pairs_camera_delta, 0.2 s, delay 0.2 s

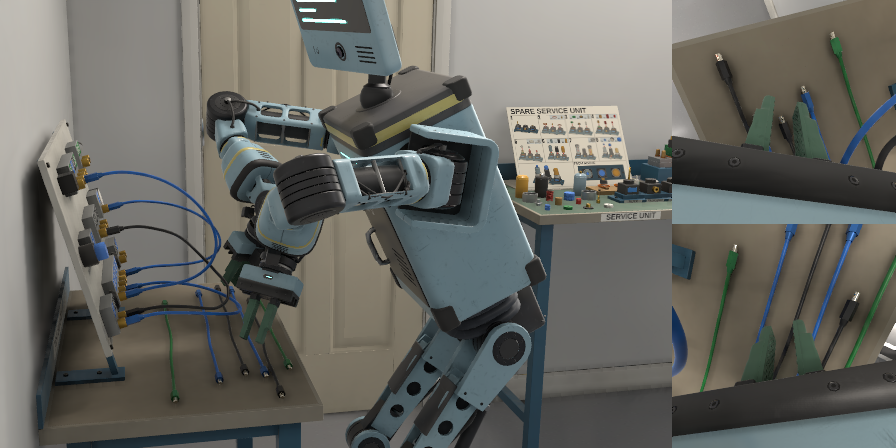R -234 125 2041, -51 77 38, 68 8 73, 21. L -152 203 1670, -30 91 -27, -93 -22 31, 21. Base. Camera 674, 1 -97 -23

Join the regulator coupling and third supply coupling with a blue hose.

R: position x=-7 y=+10 z=+76 rotation rx=+8.0 ry=+14.2 rz=+1.8 | L: position x=+26 y=+26 z=+40 rotation rx=-5.5 ry=-14.9 rz=-6.7 | base forward=+0 left=+0 turn_left=+0.0
